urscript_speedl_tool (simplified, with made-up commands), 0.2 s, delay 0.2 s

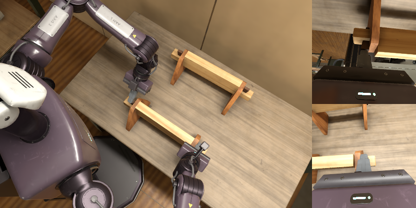R 173 1031 179, 37 76 53, 82 0 -57, 0. L -107 1032 379, -35 79 -50, 82 0 -57, 0. Base. Camera 2017, 0 94 33, 100 0 0

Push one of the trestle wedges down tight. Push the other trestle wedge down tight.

right: speedl(in_tool([0.080, 0.101, -0.139, 0.16, 0.05, -0.01]), a=5)
right: rq_move(162)
left: speedl(in_tool([-0.081, -0.001, -0.115, -0.37, 0.00, -0.44]), a=5)
left: rq_move(162)
set_base([0.000, 0.000, 0.00])
